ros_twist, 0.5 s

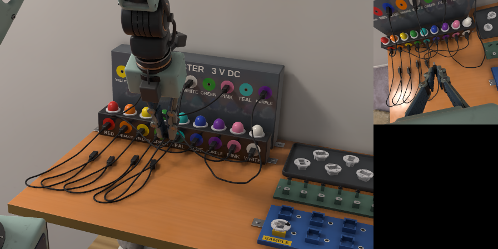R 545 -200 126, 42 -8 -91, -17 -99 0, 11. Camera -472 -319 610, 90 7 -42, 9 -100 2

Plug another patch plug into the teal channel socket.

twist: {linear: {x: 0.130, y: -0.125, z: 0.122}, angular: {x: 0.00, y: 0.01, z: -0.04}}
gripper: {position: 0.000}
